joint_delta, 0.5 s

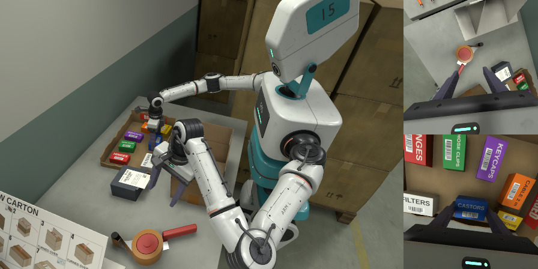R joints 67 30 -76 63 71 -82 -145, 569 -242 32, 0 0 -100, -7 -100 0, 85. L joints 75 58 -54 119 81 -106 -64, 445 269 278, 24 0 -97, 85 -49 21, 75. Torso joints 399. Base. Camera 366 755 911, -2 -78 -62, -99 -5 10

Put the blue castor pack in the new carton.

R552529527583522413545497 B500500500
